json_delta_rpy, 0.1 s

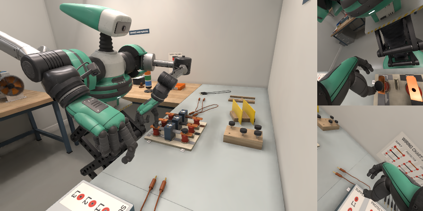R 458 -412 993, 0 1 -100, 99 16 0, 40, tips 15 19 124, 24 74 125, 6 74 126, -10 41 66, -22 39 60. L 320 -74 868, 5 3 -100, 87 49 5, 43, tips 9 -14 125, 24 -71 126, 7 -71 125, -10 -40 66, -22 -39 59. Base. Camera 701 -630 1216, -47 81 -36, 88 48 -6

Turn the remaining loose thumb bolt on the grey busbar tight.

{"right": {"grip": 0.42}, "left": {"position": {"x": -2.9, "y": 5.0, "z": 0.1}, "grip": 0.33, "thumb": {"thumb_x": 0.6, "thumb_y": -2.0, "thumb_z": -0.5}}}
